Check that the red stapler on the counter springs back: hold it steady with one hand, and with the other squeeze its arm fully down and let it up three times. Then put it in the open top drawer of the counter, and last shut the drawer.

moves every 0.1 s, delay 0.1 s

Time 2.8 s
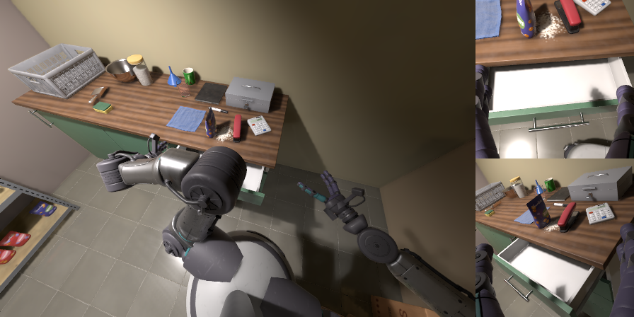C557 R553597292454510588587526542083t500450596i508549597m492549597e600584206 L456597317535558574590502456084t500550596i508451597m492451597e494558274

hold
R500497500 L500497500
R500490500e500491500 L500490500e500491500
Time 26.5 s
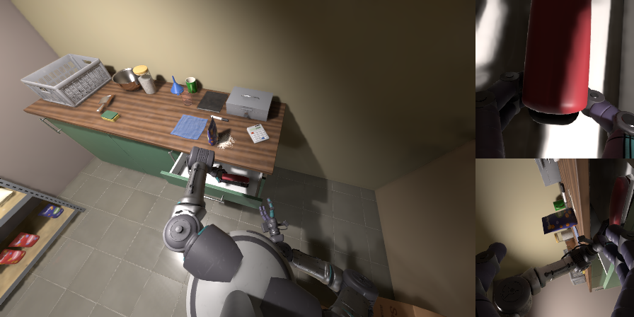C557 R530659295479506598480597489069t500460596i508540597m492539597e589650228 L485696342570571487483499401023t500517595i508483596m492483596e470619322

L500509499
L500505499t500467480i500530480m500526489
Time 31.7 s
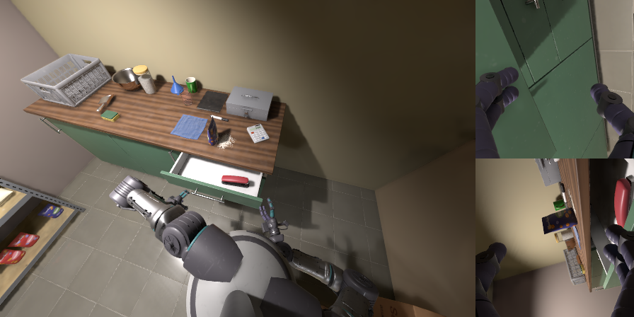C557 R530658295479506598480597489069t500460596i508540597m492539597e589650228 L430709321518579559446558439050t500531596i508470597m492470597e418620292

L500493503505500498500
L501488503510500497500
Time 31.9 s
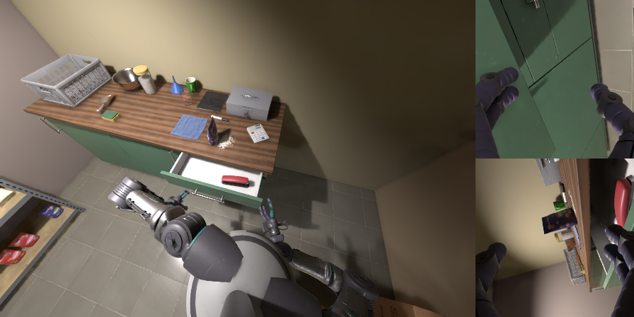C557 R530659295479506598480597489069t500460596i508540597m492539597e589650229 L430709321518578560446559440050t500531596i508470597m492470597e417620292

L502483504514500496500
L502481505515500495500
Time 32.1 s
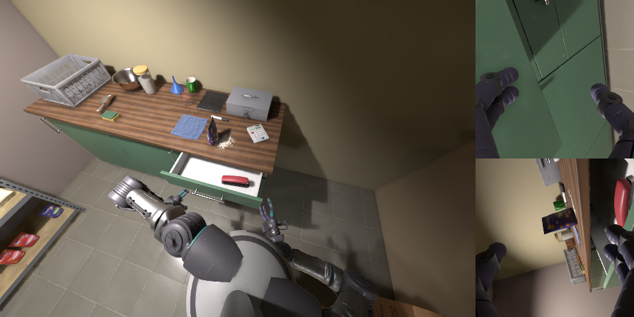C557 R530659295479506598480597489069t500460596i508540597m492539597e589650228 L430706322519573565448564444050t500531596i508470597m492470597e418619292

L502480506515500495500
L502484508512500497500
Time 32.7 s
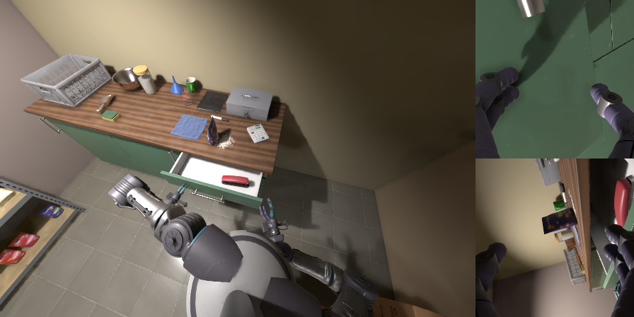C557 R530659295479506598480597489069t500460596i508540597m492539597e589650229 L432697327524554581453579461050t500531596i508470597m492470597e418618293

L509500533
L511501536m500496500
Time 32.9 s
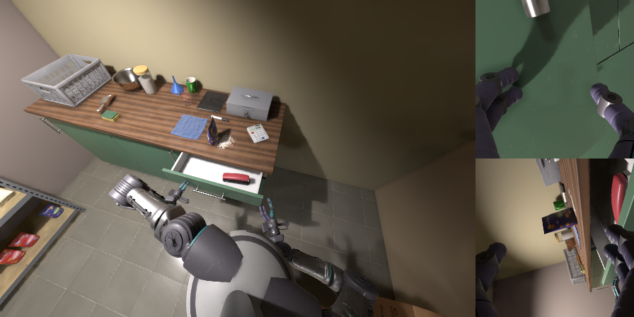C557 R530659295479506598480597489069t500460596i508540597m492539597e589650229 L433697331524553581453580462049t500531596i508470597m492472596e418619294

L511500537m500496500
L511500536m500495500
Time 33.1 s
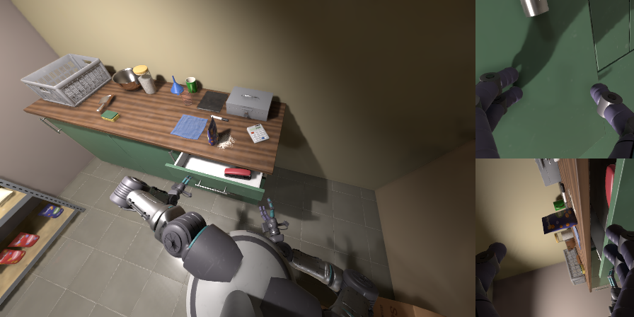C557 R530659295479506598480597489069t500460596i508540597m492539597e589650229 L436697341524553581453580462049t500531596i508470597m492472597e418621292

L510500536
L510500535m500495500
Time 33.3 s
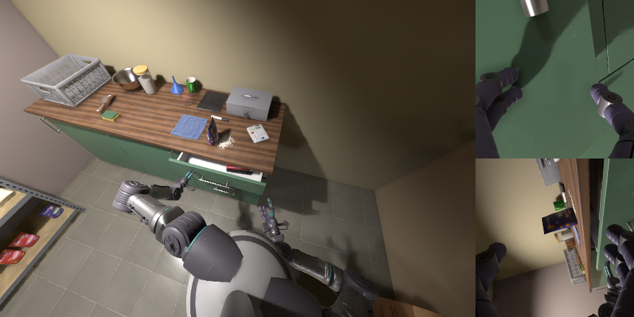C557 R530659295479506598480597489069t500460596i508540597m492539597e589650229 L438697349524553581453580462049t500531596i508470597m492472596e418625290

L510499533m500495500
L509499526
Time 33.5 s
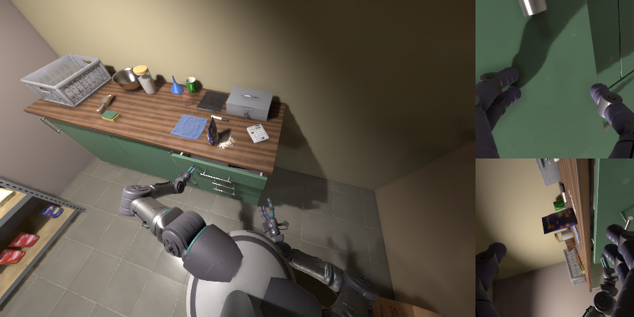C557 R530659295479506598480597489069t500460596i508540597m492539597e589650229 L440697355524553581453580462049t500531596i508470597m492471596e419630290

L506500519m500495500
L505500515m500500501
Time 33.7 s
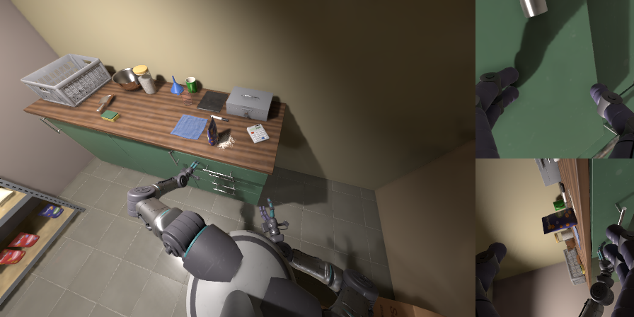C557 R530659295479506598480597489069t500460596i508540597m492539597e589650228 L442697363524553581453580462051t500531596i508470597m492468597e421634291

L505499514m500502500
L511497516501503498500m500503500e513526493
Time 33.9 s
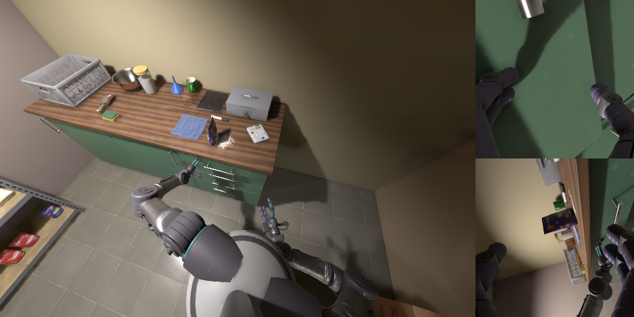C557 R530659295479506598480597489069t500460596i508540597m492539597e589650228 L443697366524553581453580462051t500531596i508470597m492467597e423637291

L506499514501501499500e519541483
L494503505499497501500e515529486
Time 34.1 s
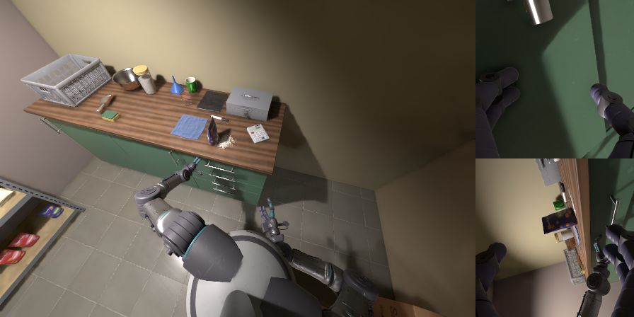C557 R530658295479506598480597489069t500460596i508540597m492539597e589650229 L446696370527552581453581464049t500531596i508470597m492471597e426642291

L493503501e507510494
hold
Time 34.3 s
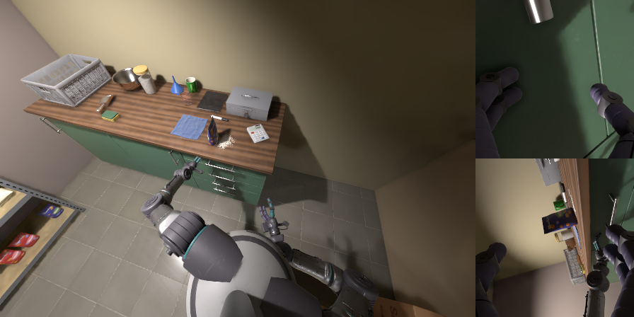C557 R530658295479506598480597489069t500460596i508540597m492539597e589650229 L445697371525553581453580462049t500531596i508470597m492472596e429649287

Lm500497501
hold
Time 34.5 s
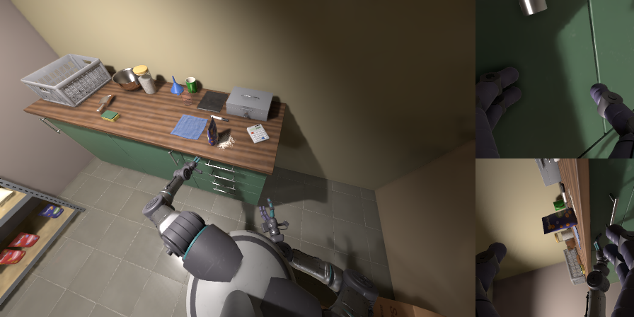C557 R530659295479506598480597489069t500460596i508540597m492539597e589650228 L444697371524553581453580462049t500531596i508470597m492472596e430649287

hold
L499499496t500502500i500497500m500494500
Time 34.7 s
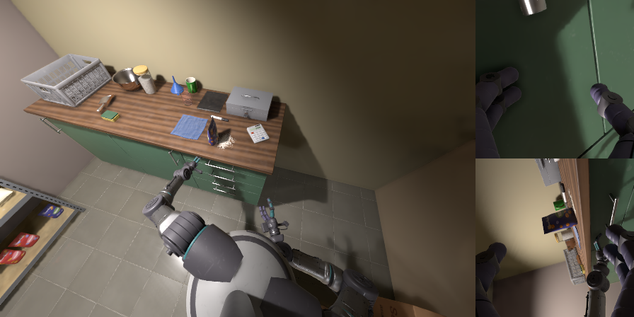C557 R530659295479506598480597489069t500460596i508540597m492539597e589650229 L444697371524553581453580462049t500531596i508470597m492471597e430649287

L498498490t500506500i500494500m500489500
L496497480t500509500i500491500m500489499
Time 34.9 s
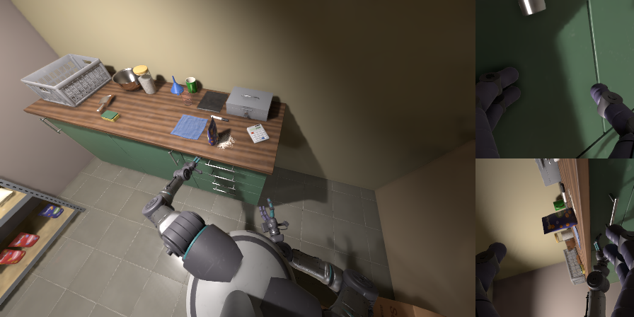C557 R530659295479506598480597489069t500460596i508540597m492539597e589650228 L444697371524553581453580462050t500531596i508470597m492471597e429649286

L493496472i500492500m500493500
L491495469m500497500
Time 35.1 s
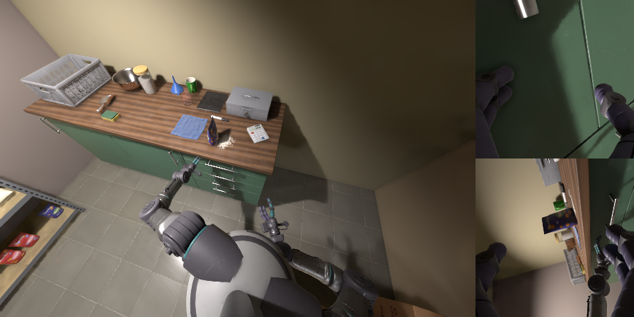C557 R530659295479506598480597489069t500460596i508540597m492539597e589650228 L443696366524553581453580462061t500536596i508465597m492463597e427649282

L491495471
L493496478
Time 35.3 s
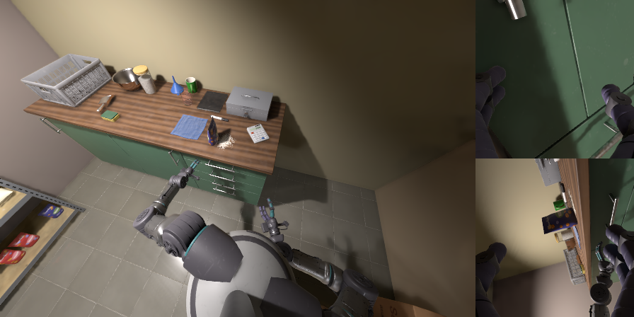C557 R530659295479506598480597489069t500460596i508540597m492539597e589650228 L442696361524553581453580462067t500539596i508462597m492460597e424649275

L496498485m500501500
L498499492
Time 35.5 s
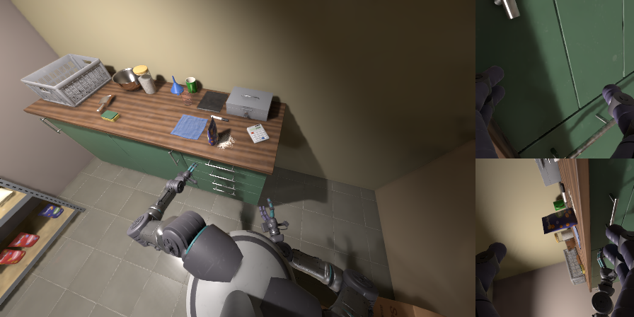C557 R530659295479506598480597489069t500460596i508540597m492539597e589650229 L440694354524553581453580462069t500540596i508460597m492460597e422648270

hold
hold
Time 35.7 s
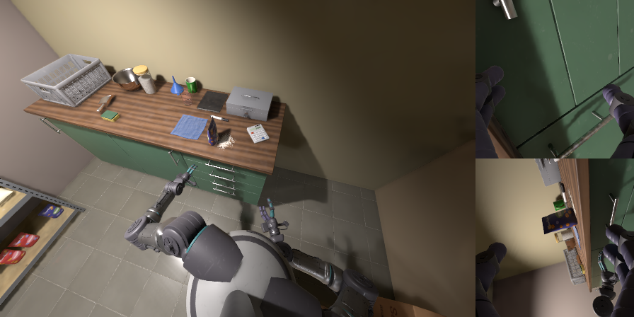C557 R530659295479506598480597489069t500460596i508540597m492539597e589650228 L439694352524553581453580462069t500540596i508460597m492460597e422648268

hold
hold
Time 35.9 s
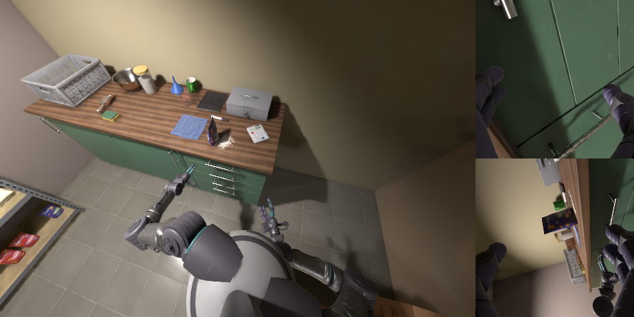C557 R530659295479506598480597489069t500460596i508540597m492539597e589650228 L439694352524553581453580462069t500540596i508460597m492460597e422648268

hold
hold
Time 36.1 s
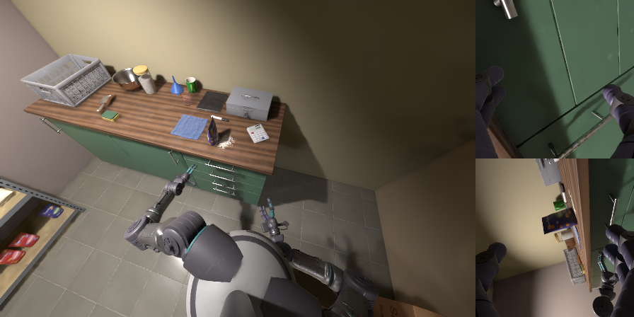C557 R530659295479506598480597489069t500460596i508540597m492539597e589650228 L439694352524553581453580462069t500540596i508460597m492460597e422648268

hold
hold
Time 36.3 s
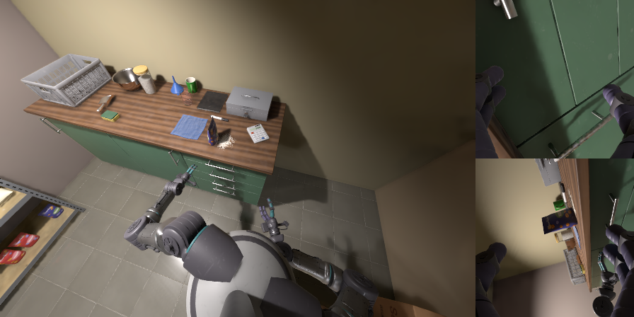C557 R530659295479506598480597489069t500460596i508540597m492539597e589650228 L439694352524553581453580462069t500540596i508460597m492460597e422648268

hold
hold
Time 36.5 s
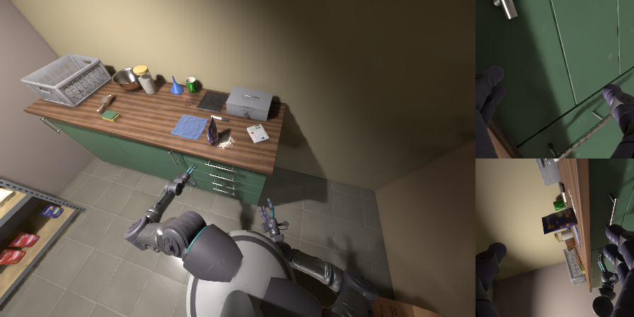C557 R530659295479506598480597489069t500460596i508540597m492539597e589650228 L439694352524553581453580462069t500540596i508460597m492460597e422648268

done
